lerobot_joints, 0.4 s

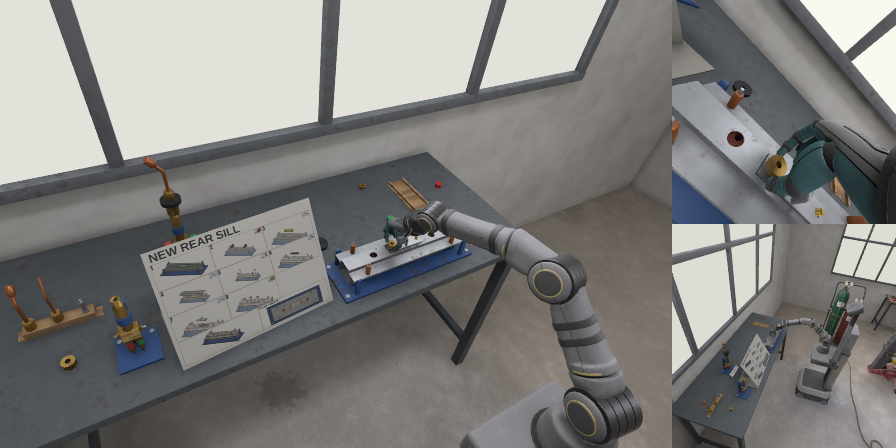R joints 8 45 23 65 -29 37 22, 674 65 96, 1 3 -100, 100 -2 1, 16, tips 9 19 105, 16 59 105, 5 38 57. Torso joints 456. Base. Camera 8 671 960, 63 -39 -67, -47 -88 7
{"j1.pos": 7.7, "j2.pos": 44.7, "j3.pos": 22.6, "j4.pos": 64.9, "j5.pos": -28.7, "j6.pos": 37.1, "j7.pos": 22.4, "grip.pos": 20, "thumb_x.pos": 8.8, "thumb_y.pos": 19.3, "thumb_z.pos": 104.8, "index_x.pos": 15.9, "index_y.pos": 59.0, "index_z.pos": 105.1, "middle_x.pos": 5.3, "middle_y.pos": 37.9, "middle_z.pos": 57.2, "t1.pos": 455.6, "forward.pos": 0.0, "left.pos": 0.0, "turn_left.pos": 0.0}

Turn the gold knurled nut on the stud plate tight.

{"j1.pos": 7.7, "j2.pos": 44.7, "j3.pos": 22.6, "j4.pos": 64.9, "j5.pos": -28.7, "j6.pos": 37.1, "j7.pos": 22.4, "grip.pos": 0, "thumb_x.pos": 1.9, "thumb_y.pos": 32.3, "thumb_z.pos": 104.1, "index_x.pos": 22.8, "index_y.pos": 46.3, "index_z.pos": 103.2, "middle_x.pos": 5.2, "middle_y.pos": 37.8, "middle_z.pos": 57.3, "t1.pos": 455.6, "forward.pos": 0.0, "left.pos": 0.0, "turn_left.pos": 0.0}
